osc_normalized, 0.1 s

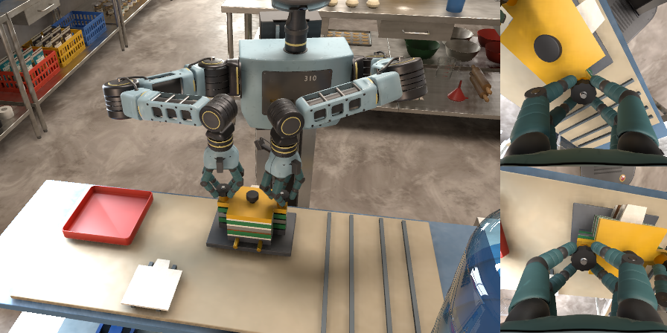R 397 -213 156, 0 0 -100, 6 100 0, 19, tips 19 -17 131, 19 18 131, -19 18 131, -19 -18 131. L 428 -68 156, 0 0 -100, -65 76 0, 18, tips 19 17 131, 19 -17 131, -19 -18 131, -19 17 131. Base. Camera 1270 -171 897, -79 2 -61, 4 100 -1

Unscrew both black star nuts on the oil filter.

[0.003, -0.002, 0.001, 0.001, 0.005, 0.182, 1.00, 0.000, 0.067, -0.030, 0.000, -0.090, -0.047, 0.000, -0.090, -0.047, 0.000, 0.091, -0.047, 0.002, 0.000, 0.000, 0.001, 0.000, 0.183, 1.00, 0.000, -0.050, -0.023, 0.000, 0.067, -0.038, 0.000, 0.067, -0.038, 0.000, -0.068, -0.038, 0.000, 0.000, 0.000]
